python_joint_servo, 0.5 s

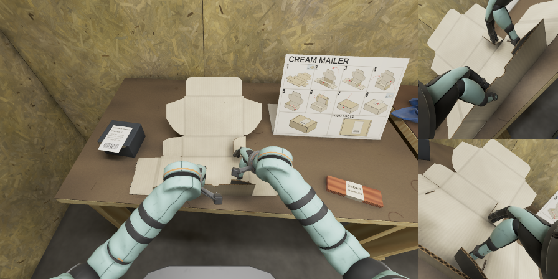R joints 20 19 -27 111 38 -91 71, 461 -92 835, 0 26 -97, 100 0 0, 81, tips 14 -8 104, 18 89 104, 3 89 105. L joints 20 7 -37 115 35 -116 74, 390 27 837, -9 -1 -100, -98 16 8, 0, tips 14 -31 104, 18 -41 105, 5 -40 102. Torso joints 269. Base. Head 0 45. Camera 121 0 1392, 63 0 -77, 0 -100 0
right.servo_j([0.355, 0.332, -0.472, 1.946, 0.670, -1.589, 1.246])
right.gripper.move(0.081)
right.move_thumb(0.014, -0.008, 0.104)
right.move_index(0.018, 0.089, 0.104)
right.move_middle(0.003, 0.089, 0.105)
left.servo_j([0.347, 0.122, -0.654, 2.014, 0.614, -2.023, 1.294])
left.gripper.move(0.000)
left.move_thumb(0.014, -0.031, 0.104)
left.move_index(0.018, -0.041, 0.105)
left.move_middle(0.005, -0.040, 0.102)
torso.move(0.269)
base.move(0.000, 0.000, 0.000)
head.move(0.002, 0.786)

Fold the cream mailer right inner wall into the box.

right.servo_j([0.258, 0.515, -0.294, 1.933, 0.818, -1.308, 1.093])
right.move_thumb(0.013, -0.011, 0.103)
right.move_index(0.018, 0.089, 0.105)
right.move_middle(0.003, 0.090, 0.105)
left.servo_j([0.345, 0.133, -0.665, 2.001, 0.602, -1.998, 1.291])
left.move_thumb(0.017, -0.064, 0.087)
left.move_index(0.015, -0.019, 0.092)
left.move_middle(0.004, -0.035, 0.099)
